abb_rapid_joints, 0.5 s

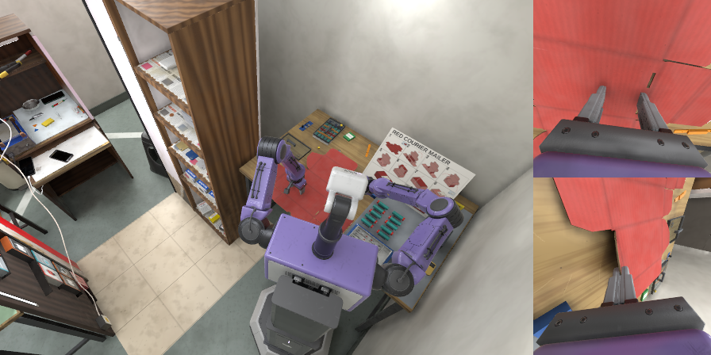R joints 112 26 36 92 6 -6 -1, 610 -67 208, 43 58 -69, 14 71 69, 2. L joints 129 6 10 107 -25 -16 8, 508 194 157, 19 -8 -98, 40 92 0, 56. Torso joints 794. Base. Camera -334 40 1442, 54 21 -82, 37 -93 0
T_ROB_R: MoveAbsJ [111.7,25.8,35.8,92.0,5.6,-5.9,-0.6], vmax, fine, tool0;
T_ROB_R: g_MoveTo 1.7;
T_ROB_L: MoveAbsJ [129.3,6.4,9.5,106.7,-24.8,-15.8,7.8], vmax, fine, tool0;
T_ROB_L: g_MoveTo 56.5;
Set_torso [794.4];
Set_base [0.0,0.0,0.0];

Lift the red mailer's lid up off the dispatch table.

T_ROB_R: MoveAbsJ [123.3,24.5,32.5,108.1,-0.6,14.4,-7.4], vmax, fine, tool0;
T_ROB_R: g_MoveTo 0.1;
T_ROB_L: MoveAbsJ [128.0,6.0,9.3,106.0,-24.9,-15.0,7.9], vmax, fine, tool0;
